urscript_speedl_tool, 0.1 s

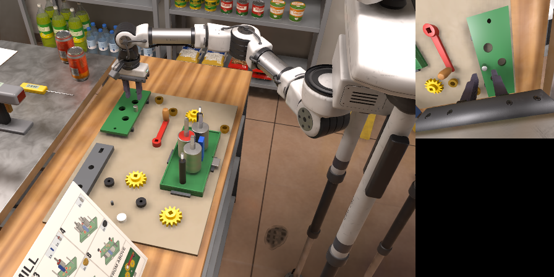R -231 834 1107, 0 100 0, -98 0 22, 30. Base. Camera 938, 2 68 73, 100 -3 0

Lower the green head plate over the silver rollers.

speedl(in_tool([0.000, 0.000, 0.000, 0.00, 0.00, 0.00]), a=5)
rq_move(185)
set_base([0.000, 0.000, 0.00])
